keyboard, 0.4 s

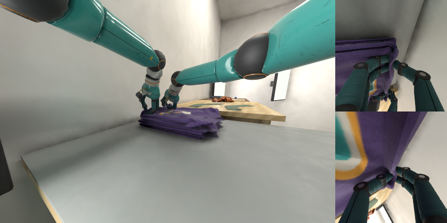R 1 93 702, -22 64 74, -79 -56 26, 0, tips 0 -6 141, 12 12 146, -12 12 146. L -97 90 537, -23 85 48, -80 -45 41, 3, tips 0 10 143, 12 -9 144, -12 -10 145. Base. Head -14 10. Camera 168, 0 17 98, 100 0 0

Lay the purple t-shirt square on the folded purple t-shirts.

R> a1 w1 x1 L> a1 f1 w1 x3
